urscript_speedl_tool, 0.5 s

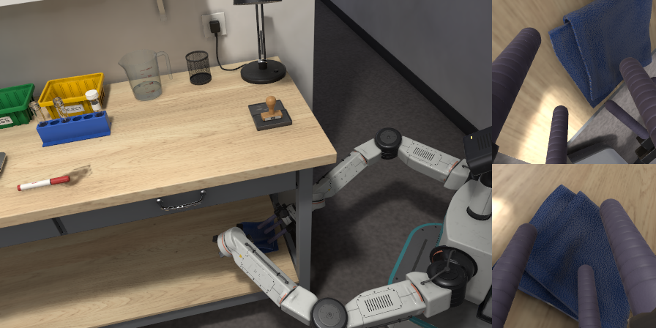R -30 1288 1104, -84 45 -29, -50 -85 13, 65. L -120 1272 1020, 7 83 55, 10 -56 83, 80. Camera 1605, -5 64 77, 100 9 0

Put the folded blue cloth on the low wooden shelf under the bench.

speedl(in_tool([0.031, -0.028, -0.089, 0.00, -0.12, -0.40]), a=5) # right
rq_move(35) # right
speedl(in_tool([0.000, 0.000, 0.000, 0.00, 0.00, 0.00]), a=5) # left
rq_move(79) # left
